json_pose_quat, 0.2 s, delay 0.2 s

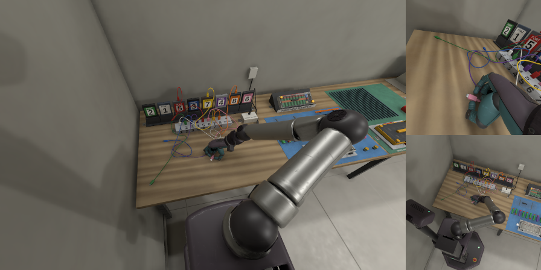R 430 4 -3, -27 21 -94, 62 79 0, 9, tips 18 30 106, 17 65 108, 6 43 74, -10 40 66, -21 39 59. Base. Camera 15 138 760, 60 -12 -79, -19 -98 0
{"arm": {"position": [0.430, 0.004, -0.003], "rotation": [0.164, -0.321, -0.931, -0.056], "gripper": 0.009, "thumb": [0.018, 0.030, 0.106], "index": [0.017, 0.065, 0.108], "middle": [0.006, 0.043, 0.074], "ring": [-0.010, 0.040, 0.066], "little": [-0.021, 0.039, 0.059]}, "base": [0.000, 0.000, 0.000]}

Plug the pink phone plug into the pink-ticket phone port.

{"arm": {"position": [0.431, 0.002, -0.004], "gripper": 0.008, "index": [0.017, 0.063, 0.108], "middle": [0.006, 0.043, 0.073], "ring": [-0.010, 0.041, 0.066]}}
